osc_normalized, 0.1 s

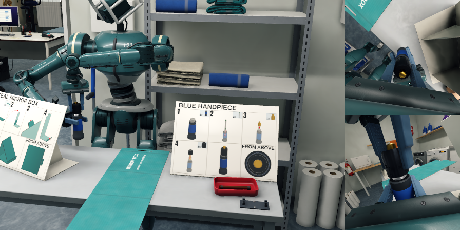R 433 -83 147, 43 90 0, 90 -43 -1, 42. L 425 -101 204, 0 0 -100, 52 -85 0, 38. Base. Camera 2029 548 745, -94 -13 -32, -14 99 1

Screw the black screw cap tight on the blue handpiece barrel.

[0.000, 0.000, 0.000, 0.000, 0.000, 0.000, 0.42, 0.002, 0.000, 0.000, -0.003, -0.001, -0.314, 1.00, 0.000, 0.000, 0.000]
